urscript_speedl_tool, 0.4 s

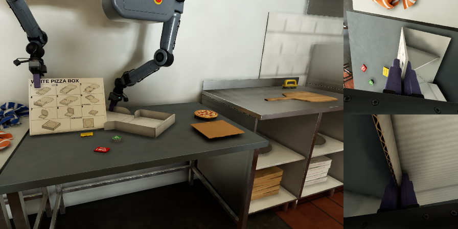R -416 440 1425, -40 91 10, -36 -6 -93, 8. L -715 225 1122, 19 87 -46, -28 50 82, 8. Base. Camera 461, 1 31 95, 100 -2 0

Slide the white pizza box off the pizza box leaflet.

speedl(in_tool([0.006, -0.003, 0.000, 0.02, 0.01, 0.05]), a=5) # right
rq_move(255) # right
speedl(in_tool([-0.004, 0.001, 0.001, 0.00, 0.00, 0.00]), a=5) # left
rq_move(255) # left
set_base([0.000, 0.000, 0.000])
